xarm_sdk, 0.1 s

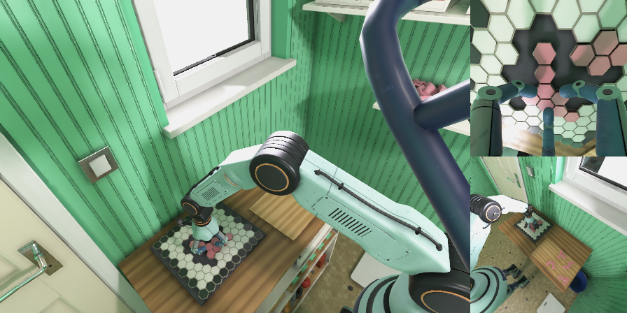R 545 167 29, -1 0 -100, 2 -100 0, 38, tips 0 -27 132, 23 14 133, -23 13 133. Base. Camera 79 403 872, 57 -50 -65, -71 -69 -9
arm.set_servo_cartesian([545.4, 167.0, 29.2, -179.8, 0.5, 1.1])
arm.set_gripper_position(229)
arm.move_thumb(0.0, -27.3, 132.4)
arm.move_index(23.4, 13.5, 132.8)
arm.move_middle(-23.5, 13.4, 132.5)
base.move(0.0, 0.0, 0.0)

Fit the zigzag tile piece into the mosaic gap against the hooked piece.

arm.set_servo_cartesian([540.8, 131.4, 47.1, -179.8, 0.5, 0.4])
arm.set_gripper_position(228)
arm.move_thumb(0.0, -27.0, 132.3)
arm.move_index(24.1, 13.0, 132.8)
arm.move_middle(-23.5, 13.6, 132.5)
base.move(-0.2, -0.1, 0.0)
